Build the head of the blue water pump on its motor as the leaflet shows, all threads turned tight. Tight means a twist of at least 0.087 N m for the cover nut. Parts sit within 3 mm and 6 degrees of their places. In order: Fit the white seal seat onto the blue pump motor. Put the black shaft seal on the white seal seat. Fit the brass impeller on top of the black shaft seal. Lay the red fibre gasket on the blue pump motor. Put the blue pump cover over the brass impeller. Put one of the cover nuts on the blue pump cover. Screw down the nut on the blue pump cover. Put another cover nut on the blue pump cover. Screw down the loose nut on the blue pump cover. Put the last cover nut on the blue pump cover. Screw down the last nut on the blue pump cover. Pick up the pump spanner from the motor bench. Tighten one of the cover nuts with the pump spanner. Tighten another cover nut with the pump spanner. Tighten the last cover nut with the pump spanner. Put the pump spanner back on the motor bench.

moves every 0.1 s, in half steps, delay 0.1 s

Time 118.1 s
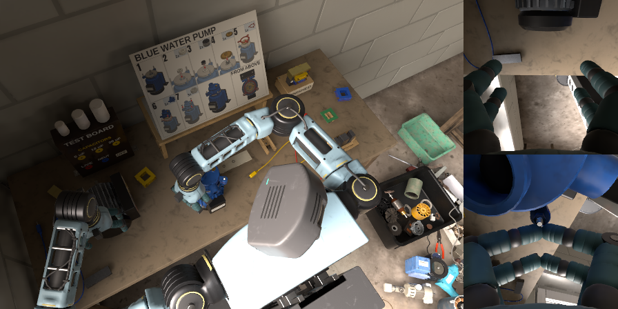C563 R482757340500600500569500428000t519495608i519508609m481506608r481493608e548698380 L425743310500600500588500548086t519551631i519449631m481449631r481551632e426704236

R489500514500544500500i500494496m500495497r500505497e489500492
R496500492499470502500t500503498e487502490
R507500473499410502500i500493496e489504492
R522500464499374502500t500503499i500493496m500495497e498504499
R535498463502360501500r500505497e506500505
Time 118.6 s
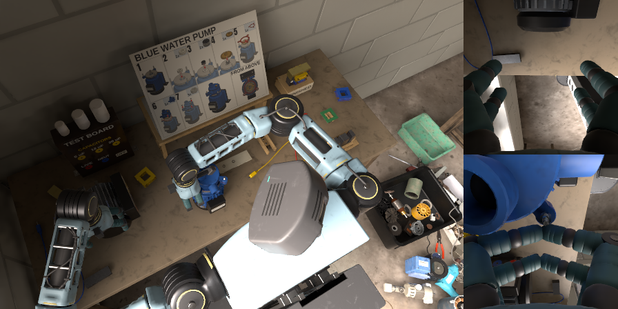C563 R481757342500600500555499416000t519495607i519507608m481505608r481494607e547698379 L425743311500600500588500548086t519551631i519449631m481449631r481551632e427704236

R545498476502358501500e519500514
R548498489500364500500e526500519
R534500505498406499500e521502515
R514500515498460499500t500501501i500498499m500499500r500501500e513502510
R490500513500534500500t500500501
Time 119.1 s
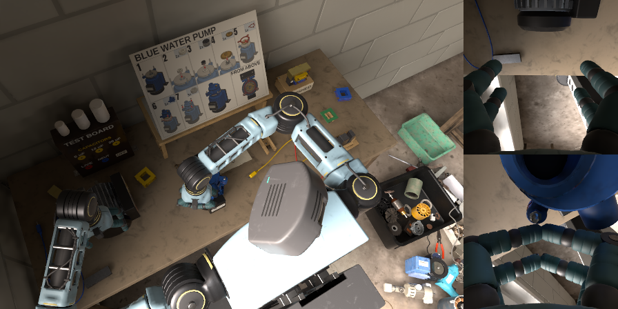C563 R488757337500600500600500500000t519495607i519507608m481505608r481494608e551698382 L425743311500600500588500548086t519551631i519449631m481449631r481551632e427705236

R476500512500592500500
R470502517500628500500t500500499m500498498r500502498
R471502526500642500500t500500499r500502499
R479500532500646500500i500498498m500499499r500501499e490496493
R485498536500640500500t500500499i500496497m500497498r500503498e495494496
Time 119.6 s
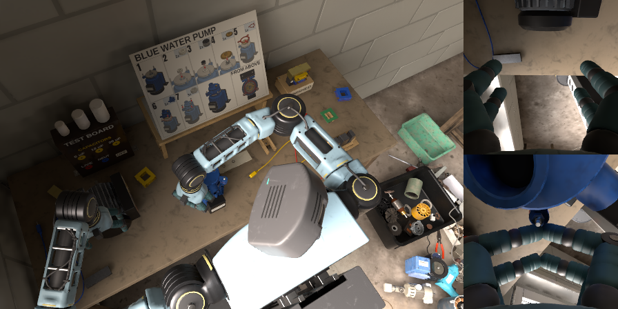C563 R484757339500600500584500445000t519496607i519508609m481506608r481493608e549699380 L425743310500600500588500548086t519551631i519449631m481449631r481551632e426704236

R487498530500600500500t500501499i500494495m500495496r500505496e494494495
R488498519500544500500e489498492
R498500493499470502500t500499501i500499499m500499499r500500499e487502490
R510500470499410502500t500499501
R523500459500374503500i500500499m500500499
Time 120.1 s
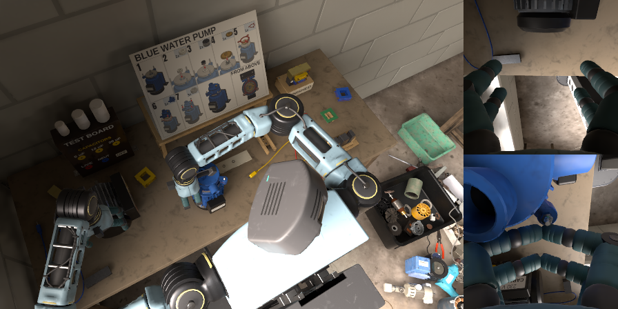C563 R480757343500600500547499412000t519494608i519507608m481506608r481493608e547698379 L426743311500600500588500548086t519551631i519449631m481449631r481551632e427704236

R535498463502360501500e506500505
R544498478502358501500i500499499e516498512
R547498490500366500500t500501499i500498498m500498499r500502499e522498517
R535500496498406499500t500502498i500495496m500496497r500504497
R521500498498450499500t500503498i500494496m500495497r500505497
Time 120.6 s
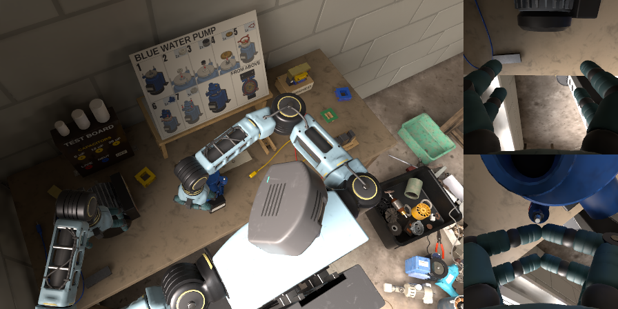C563 R487757337500600500599500485000t519494608i519508608m481506608r481493608e550698381 L425743311500600500588500548086t519551631i519449631m481449631r481551632e427705236

R508500499500484500500t500500501i500499500m500499500r500501500
hold
Rt500499501m500501501r500499501
R503496500t500499500i500501500m500501500r500499500
R503478500t500496500i500504500m500504500r500496500
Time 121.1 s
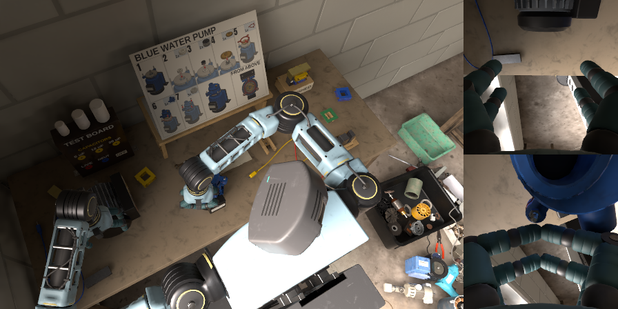C563 R489757337500600500600500507000t519494608i519507608m481506608r481493608e551698382 L425743311500600500588500548086t519551631i519449631m481449631r481551632e427705236

R501454498500504500500t500490501i500509501m500510501r500491501
R498424499500520500500t500487501i500512501m500513501r500488501
R499404502500538500500
R504398518500558500500i500505500m500505500r500495500
R513408540500570500500t500499500e527450507
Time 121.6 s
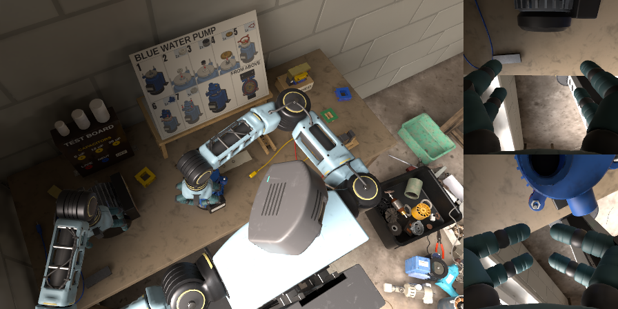C563 R489746337500600500600500497021t519481609i519518609m481518609r481482609e551694382 L425743311500600500588500548086t519551631i519449631m481449631r481551632e427705236

R529438571500574500500
R543468597498574499500t500501500i500499500
R554490612498572499500m500499500r500501500
R557498617501570498500
R558500620501568498500t500501500i500499500
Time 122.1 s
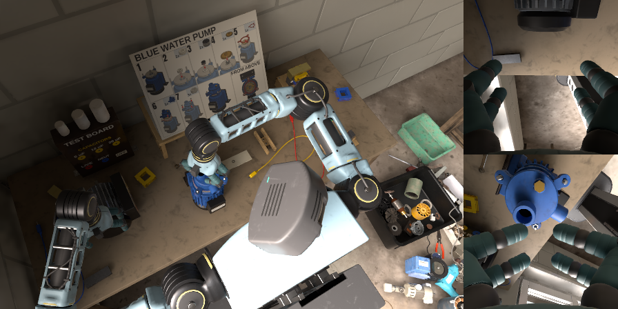C563 R494733353499600499584500446022t519481609i519519609m481519609r481481609e563688387 L425743311500600500588500548086t519551631i519449631m481449631r481551632e427705236

R559500619501568498500e582502524
R559502619501568498500e581500518
R557506617501570498500
R553520609501572498500
R549536599501576498500
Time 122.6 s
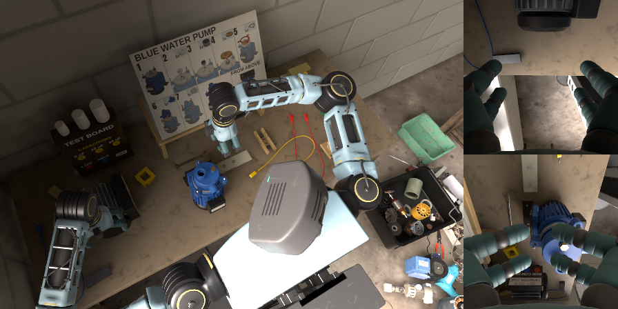C563 R507734379500600499545500411020t519482609i519518609m481518609r481482609e582689393 L425743311500600500588500548086t519551631i519449631m481449631r481551632e427705236

R539558581501576498500
R531576563501576498500
R519596542503576500500e519534504
R511610523503576500500e508536503
R505622506502574501500
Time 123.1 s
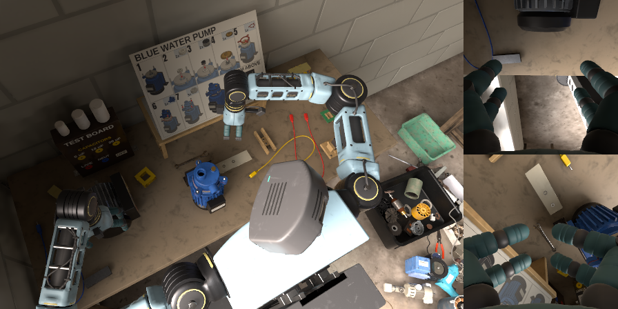C563 R514749397501600499483500401020t519482609i519518609m481518609r481482609e591696394 L425743311500600500588500548086t519551631i519449631m481449631r481551632e427705236

R500626497502572501500
R499628492502570501500
R500628490502570501500
R502622491502566501500e488552496
R502610491500560503500e486546495
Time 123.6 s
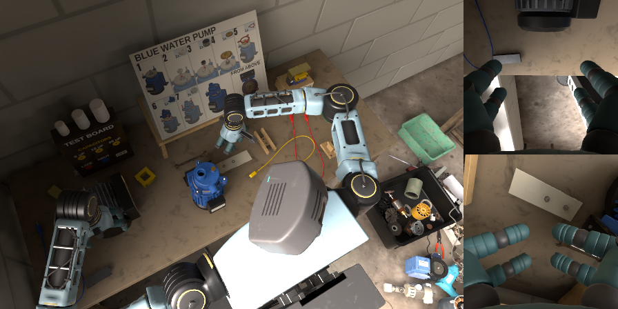C563 R514775397501600500438500422020t519482609i519518609m481518609r481482609e589706394 L425743311500600500588500548086t519551631i519449631m481449631r481551632e427705236

R503586492499546502500
R502558494500532500500
R502530497502518501500
hold
hold
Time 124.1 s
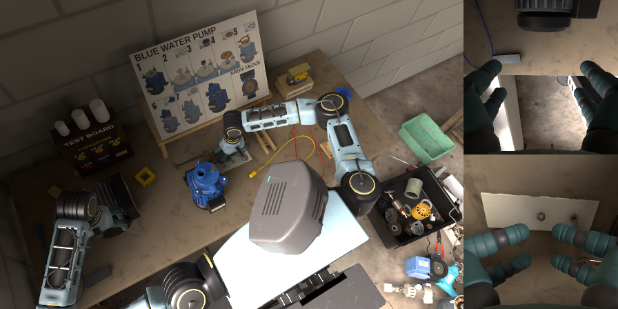C563 R514792396501600500416500446020t519482609i519518609m481518609r481482609e587714393 L425743311500600500588500548086t519551631i519449631m481449631r481551632e427705236

hold
R503514500
R502530501500502500500
R500538500
R501534498
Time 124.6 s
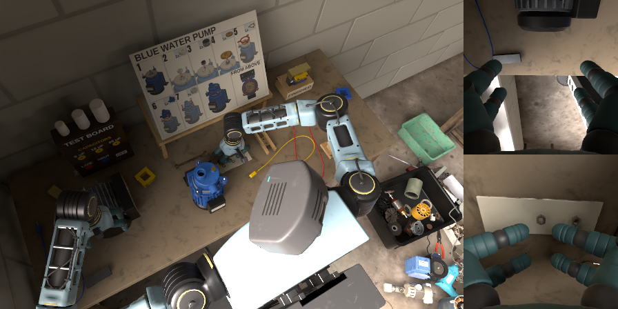C563 R514795396500600500415500447020t519482609i519518609m481518609r481482609e587715393 L425743311500600500588500548086t519551631i519449631m481449631r481551632e427705236

R503520500
hold
R503502500
hold
hold
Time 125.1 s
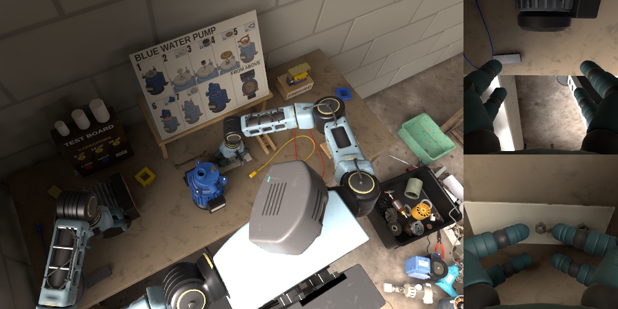C563 R514799396500600500415500448020t519482609i519518609m481518609r481482609e586717393 L425743311500600500588500548086t519551631i519449631m481449631r481551632e427705236

Rt500505500i500495500m500495500r500505500
hold
Rt500505500i500495500m500495500r500505500
Rt500505500i500495500m500495500r500505500
Rt500505500i500496500m500495500r500505500
Rt500504500i500496500m500495500r500505500
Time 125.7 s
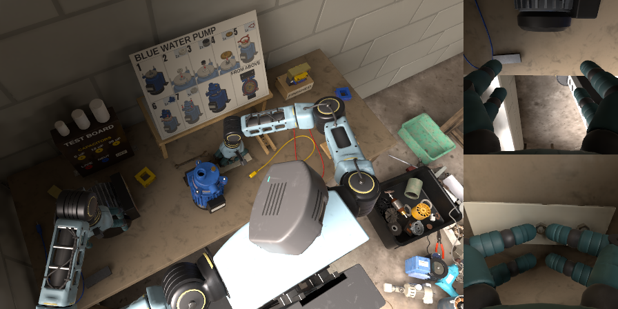C563 R514800396500600500415500448006t519489609i519512608m481512609r481488609e586717393 L425743311500600500588500548086t519551631i519449631m481449631r481551632e427705236

Rt500499500i500501500m500495500r500505500
Rm500495500r500505500
Rt500501500i500499500m500500499r500500499
Rt500503499i500496499m500498498r500502498
Ri500495498m500497497r500502497
Rt500503499
hold
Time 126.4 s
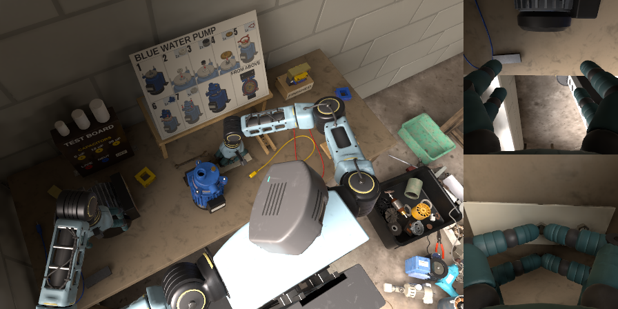C563 R514800396500600500415500448003t519491608i519510608m481507608r481493608e586717393 L425743311500600500588500548086t519551631i519449631m481449631r481551632e427705236

Rr500502499
R503496500
R503484500
R501462498
R501436498t500503498i500496498m500497498r500504498
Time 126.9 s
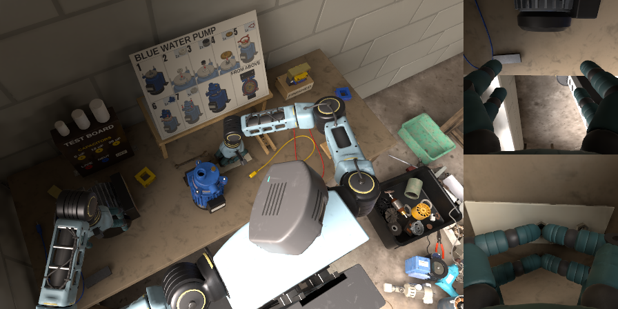C563 R514798396500600500415500448001t519492608i519509608m481506608r481493608e586716393 L425743311500600500588500548086t519551631i519449631m481449631r481551632e427705236

R503412500500502500500m500496498
R503392500i500495497m500495497r500505497e517450508
R503380500t500504498i500494497e512442507
R503372500t500504497i500493496m500494496r500505496
R498372496
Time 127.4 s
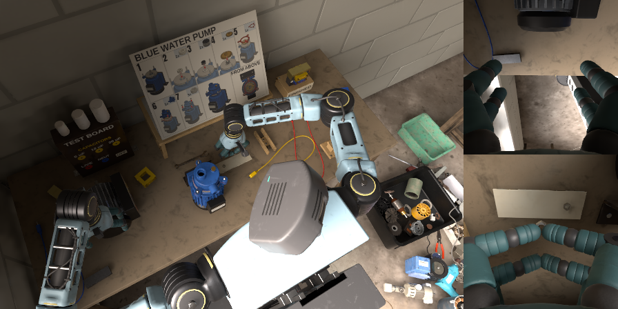C563 R514780396500600500414500449001t519492608i519509608m481506608r481494608e589708394 L425743311500600500588500548086t519551631i519449631m481449631r481551632e427705236

R490374490498502499500
R472386477
R449404462
R426430445500502500500e420466490
R410460433e405476484
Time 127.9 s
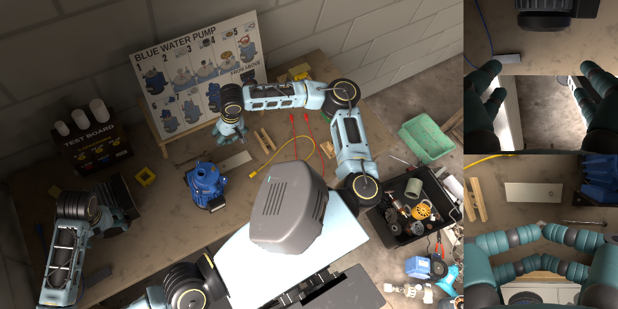C563 R510754393500600500414500449000t519493608i519509609m481505608r481494607e586698394 L425743311500600500588500548086t519551631i519449631m481449631r481551632e427705236

R405482430e399486478
R405498430e401498472
R418502439499502502500e413502470
R439502452e435502474
R463502470t500503499i500492494r500506497
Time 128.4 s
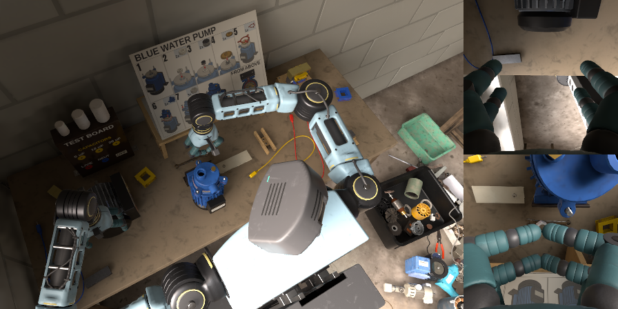C563 R489749378501600500413501450000t519493608i519509609m481505608r481494607e565695389 L425743311500600500588500548086t519551631i519449631m481449631r481551632e427705236

R484500485
R496500495
hold
hold
hold
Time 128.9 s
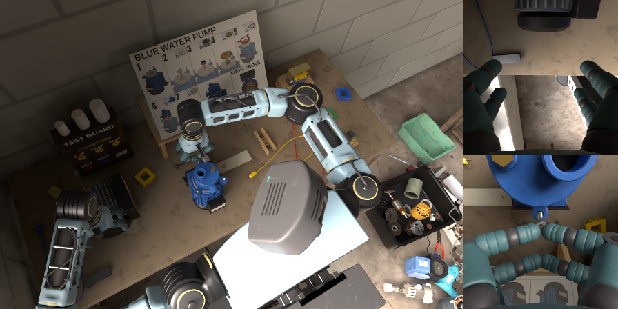C563 R484749375500600500413500451000t519492609i519509609m481506608r481494608e560695387 L425743311500600500588500548086t519551631i519449631m481449631r481551632e427705236

R504510498
R507520498t500505497
R507524498
R507520498
hold
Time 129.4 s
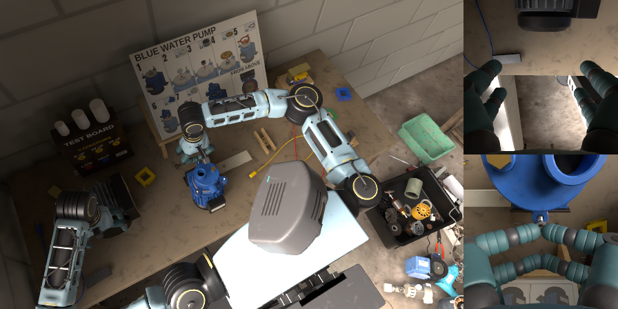C563 R484752374500600500413500451000t519492609i519508609m481506608r481494608e560696387 L425743311500600500588500548086t519551631i519449631m481449631r481551632e427705236

R503504500
hold
hold
hold
R502502501
hold
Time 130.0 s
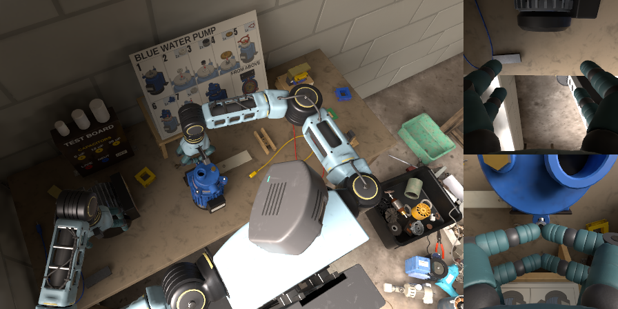C563 R485753374500600500413500451000t519492610i519508609m481506608r481494608e560697387 L425743311500600500588500548086t519551631i519449631m481449631r481551632e427705236

hold
hold
hold
Rt500503498i500497498m500497498r500503498
Rt500500499i500501500m500501500r500501500
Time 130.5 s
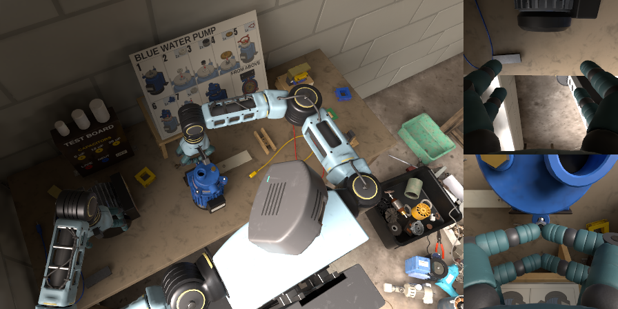C563 R485754375500600500413500451000t519492610i519508609m481506608r481494608e560697387 L425743311500600500588500548086t519551631i519449631m481449631r481551632e427705236

Rt500498500i500502500m500502500r500498500
Rt500495500i500504500m500504500r500496500
Rt500493500i500505500m500506500r500493500
Rt500495500m500506500r500493500
Rt500498500
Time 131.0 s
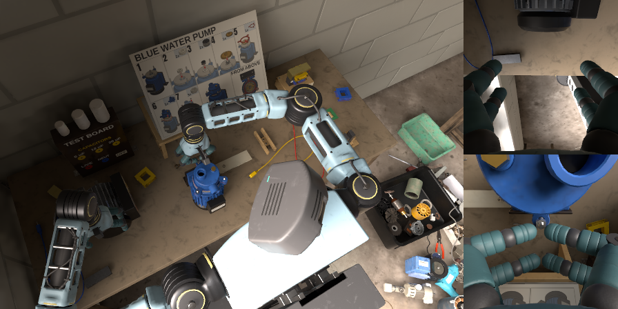C563 R484754375500600500413500451008t519488609i519512609m481510609r481490609e560697387 L425743311500600500588500548086t519551631i519449631m481449631r481551632e427705236

hold
Ri500501500
hold
R499500504
R493502512500498500500
R488504513500484500500
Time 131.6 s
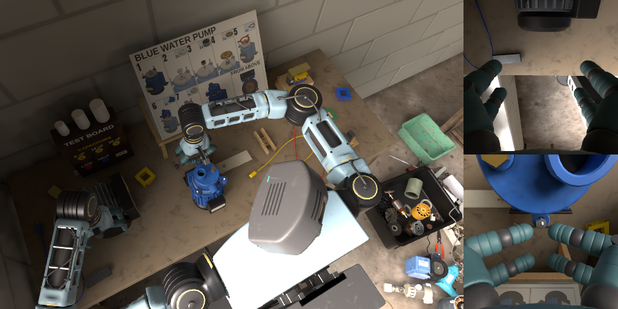C563 R484754375500600500413500451013t519485609i519515609m481514609r481485609e560697387 L425743311500600500588500548086t519551631i519449631m481449631r481551632e427705236

R484506505502462501500
R485506494502442501500
R486506485502430501500
R487506480500428500500e481498488
R489506482500430500500
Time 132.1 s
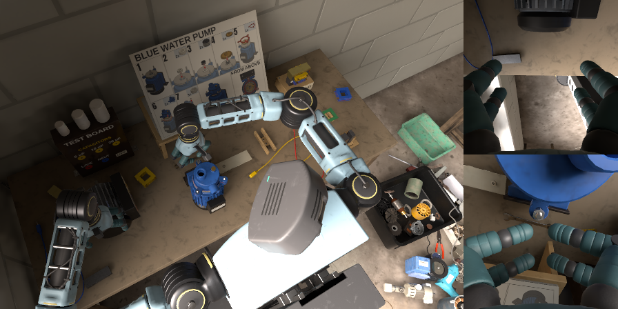C563 R481755375500600500431500427013t519485609i519515609m481514609r481485609e557699386 L425743311500600500588500548086t519551631i519449631m481449631r481551632e427705236

R492504484500446500500
R497502490500468500500
hold
hold
hold
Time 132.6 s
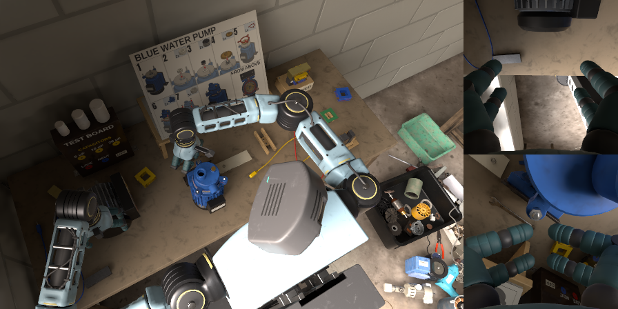C563 R479756373500600500461500408013t519485609i519515609m481514609r481485609e555699384 L425743311500600500588500548086t519551631i519449631m481449631r481551632e427705236

Rt500505499i500495500m500495500r500505500
Rt500505499
Rt500505500i500495500m500495500
Rt500505500i500495500m500495500r500505500
Rt500505500i500495500m500495500r500505500
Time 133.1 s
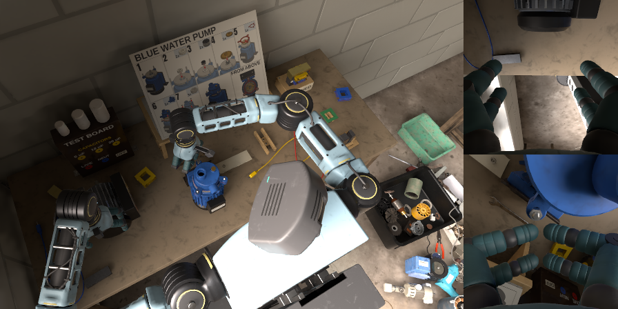C563 R479756373500600500461500408003t519491609i519510609m481509609r481490609e555699384 L425743311500600500588500548086t519551631i519449631m481449631r481551632e427705236

Rt500504500i500495500m500496500
R504498498t500501499i500498499m500499499r500501499
R512498497t500502499i500497498m500497498r500503498
R521496495499510502500
R525498506499550502500
R525498516499596502500t500502499i500496497m500496498r500503498
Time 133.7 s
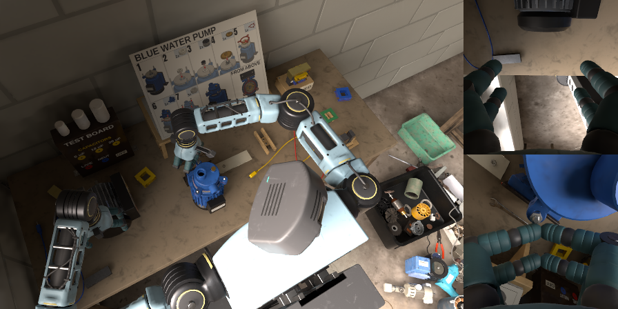C563 R480756372500600500460500408000t519494609i519507609m481506609r481493609e556698385 L425743311500600500588500548086t519551631i519449631m481449631r481551632e427705236

R533502519500628500500t500503497i500494495m500494496r500506496e525500513
R539500514500640500500t500504498i500493495e529494514
R544500505500644500500t500501499i500496497m500496497r500504497e528490513
R542500497498636499500t500499500i500499499m500499499r500501499
R534500498500596500500i500497498m500498498r500502498
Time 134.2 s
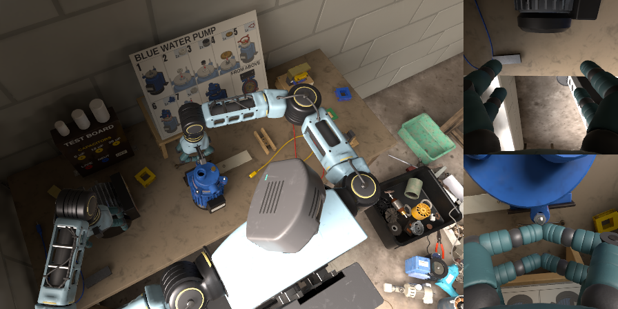C563 R485756377499600500404499472000t519496608i519507609m481505609r481494608e562697388 L425743311500600500588500548086t519551631i519449631m481449631r481551632e427705236

R522500504500542500500t500502498i500493495m500495496r500505496
R498500509500468500500t500503498m500494496r500506496
R477500508500408500500t500503498i500492495m500494496
R461500499502372501500t500504498i500493496e459504482
R456500485502360501500e454504478
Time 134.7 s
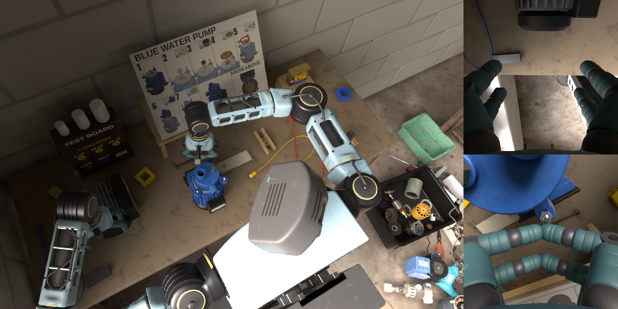C563 R487756378499600499400499490000t519495608i519506608m481505608r481494608e564698389 L425743311500600500588500548086t519551631i519449631m481449631r481551632e427705236

R461500471502356501500e457500478
R473498463502364501500t500503498
R494498468502404501500t500500501i500498498m500499499r500501499
R512498484502458501500t500499500
R522500504500532500500i500499498m500499499
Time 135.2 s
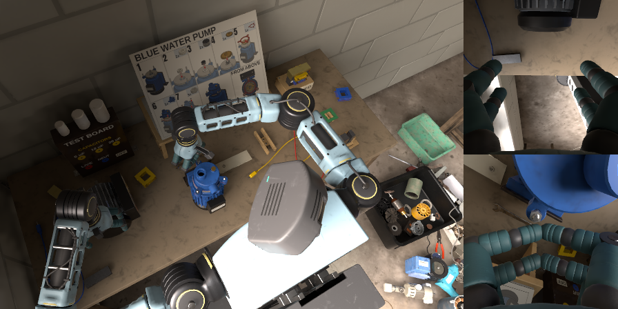C563 R479756373500600500454500411000t519495608i519506609m481505608r481494608e556699385 L425743311500600500588500548086t519551631i519449631m481449631r481551632e427705236

R525500516500592500500t500501499i500497497m500498498r500502498
R535500521500630500500t500502499i500495496m500496497r500505497e525498513
R540500517499642502500t500499501i500498499m500499499r500501499e529490514
R545498506499646502500i500499499
R544498498500638500500t500499501i500498498m500498499r500501499
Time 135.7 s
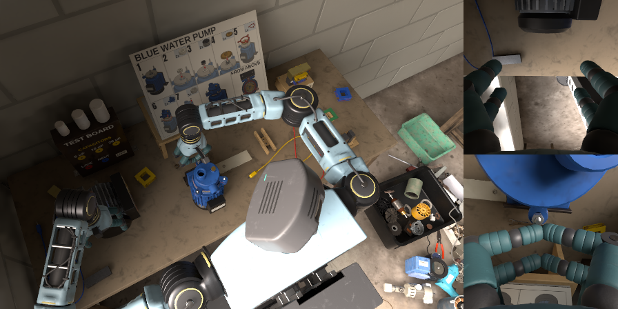C563 R483756376500600500412500452000t519496607i519507609m481506608r481494608e560698387 L425743311500600500588500548086t519551631i519449631m481449631r481551632e427705236

R534498498500598500500t500502499i500495496m500495497r500505497
R521500505500542500500i500492494m500494496r500506496
R497500510500468500500t500503498i500491494
R478500509500410500500e471502489
R464500498500374500500
